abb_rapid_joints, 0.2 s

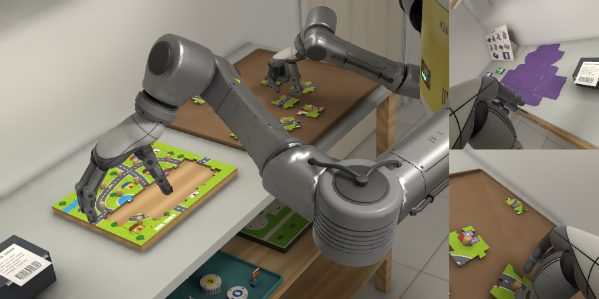R joints -20 23 27 132 14 -87 30, 329 -579 838, 0 1 -100, 73 -68 0, 14, tips 16 29 122, 18 72 124, 7 47 80, -11 43 71. L joints 69 56 -53 112 53 -96 78, 694 223 1111, -1 0 -100, -97 -26 1, 104, tips 9 10 133, 25 -112 135, 6 -113 135, -11 -113 131. Torso joints 732. Base. Camera 570 1200 1764, -3 -85 -52, -99 9 -10
T_ROB_R: MoveAbsJ [-19.9,22.8,26.6,131.7,14.1,-87.2,30.1], vmax, fine, tool0;
T_ROB_R: g_MoveTo 14.1;
T_ROB_R: Set_thumb [16.1,29.2,122.3];
T_ROB_R: Set_index [17.9,72.3,123.8];
T_ROB_R: Set_middle [6.8,46.6,79.7];
T_ROB_R: Set_ring [-10.9,43.3,71.2];
T_ROB_L: MoveAbsJ [69.4,56.2,-52.6,112.2,53.4,-95.8,77.8], vmax, fine, tool0;
T_ROB_L: g_MoveTo 103.7;
T_ROB_L: Set_thumb [8.8,9.9,133.1];
T_ROB_L: Set_index [24.9,-112.4,134.9];
T_ROB_L: Set_middle [6.5,-112.6,135.3];
T_ROB_L: Set_ring [-11.3,-113.2,131.3];
Set_torso [731.9];
Set_base [0.0,0.0,0.0];

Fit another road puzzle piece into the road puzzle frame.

T_ROB_R: MoveAbsJ [-19.9,22.6,26.2,131.4,13.5,-87.1,30.1], vmax, fine, tool0;
T_ROB_R: g_MoveTo 14.6;
T_ROB_R: Set_thumb [16.4,29.1,122.3];
T_ROB_R: Set_index [18.0,72.0,123.7];
T_ROB_R: Set_middle [6.8,46.7,79.9];
T_ROB_R: Set_ring [-10.9,43.3,71.3];
T_ROB_L: MoveAbsJ [69.4,56.2,-52.6,112.3,53.4,-95.8,77.8], vmax, fine, tool0;
